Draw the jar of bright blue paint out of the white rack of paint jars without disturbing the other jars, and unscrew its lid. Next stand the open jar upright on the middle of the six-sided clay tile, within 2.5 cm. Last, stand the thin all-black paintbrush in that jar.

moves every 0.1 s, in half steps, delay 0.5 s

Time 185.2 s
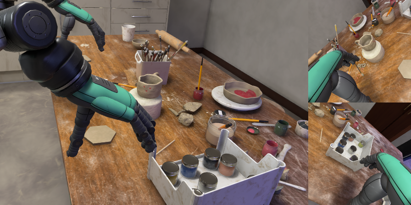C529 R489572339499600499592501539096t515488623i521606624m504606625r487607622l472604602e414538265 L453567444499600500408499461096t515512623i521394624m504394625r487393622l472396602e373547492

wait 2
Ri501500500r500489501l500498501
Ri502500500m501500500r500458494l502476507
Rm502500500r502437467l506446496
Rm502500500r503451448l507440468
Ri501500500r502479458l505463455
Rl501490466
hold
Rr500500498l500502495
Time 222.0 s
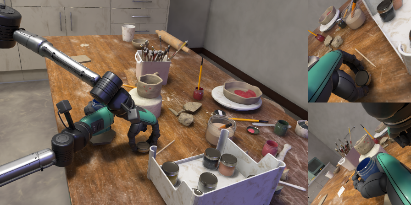C529 R466605431470506595595492531000t516541622i524549624m504546622r488547622l473549609e397598321 L503622405500600500417500444035t514479624i523429626m506430625r490457556l478458551e406550424

hold
hold
hold
hold
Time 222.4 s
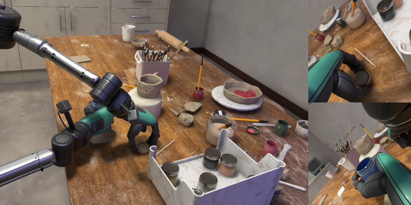C529 R466605431470506595595492531000t516541622i524549624m504546622r488547622l473549609e397598321 L503623405500600500417500444035t513479624i523429626m506430625r490457556l478458551e406550423

hold
Lt503482496i498511497
L498500500t501492499i499505499m500503499
Lt499500500i501500500m500499500
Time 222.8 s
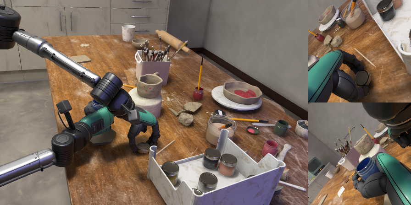C529 R466605431470506595595492531000t516541622i524549624m504546622r488547622l473549609e397598321 L503623406500600500417500444035t514479624i523429626m506430625r490457556l478458551e406550423

Rt504509498 L500500498t499501500i500499500
L500500498t500501500i500498500m500498500
Lt500502500i500498500m500498500
Lt500504500i500496500m500496500
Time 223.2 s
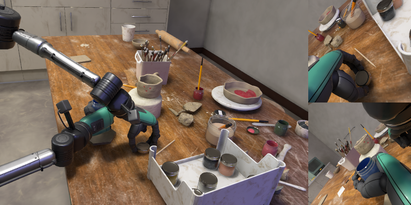C529 R466605431470506595595492531000t516541622i524549624m504546622r488547622l473549609e397598321 L503623406500600500417500444035t515479624i523428625m506430625r490457556l478458551e406550424

Lt501504500m500496500r500502504l500501501
Li500498500r500501503l501502505
Rt505510497 Lr500502507l500501504
Lt501500500r500500504l500501503
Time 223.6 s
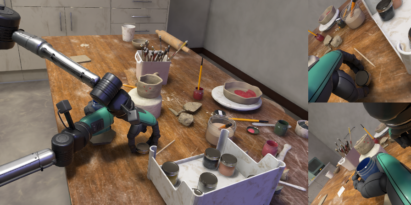C529 R466605431470506595595492531000t517541623i524549624m504546622r488547622l473549609e397598321 L503623405500600500417500444040t514481625i524426626m506427625r490457556l478458551e406550423

Lt500499500r500500504l500500502
Lm501499500r500500502
Lr500500502l500500502
hold
